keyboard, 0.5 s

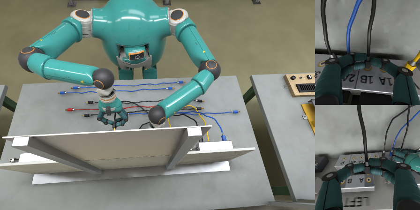R -157 731 263, 3 94 -34, 100 -1 5, 8, tips 0 -14 129, 12 9 130, -12 14 131. L 9 868 198, -5 95 -30, 100 6 4, 8, tips 0 15 131, 12 -9 131, -12 -12 132. Base. Camera 931, 3 90 44, 100 -3 0

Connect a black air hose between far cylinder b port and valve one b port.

R> x8 L> d1 s12 x8
